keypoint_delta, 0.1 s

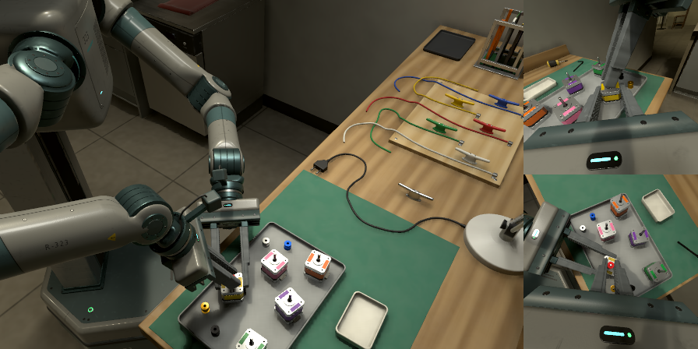R -54 678 411, 44 89 15, 30 1 -95, 15. L -53 708 419, 8 34 -94, -100 0 -9, 42. Camera 742, 1 70 71, 100 -1 0

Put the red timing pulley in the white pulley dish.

R500497500504501486496500514 L500500500510501501490501500
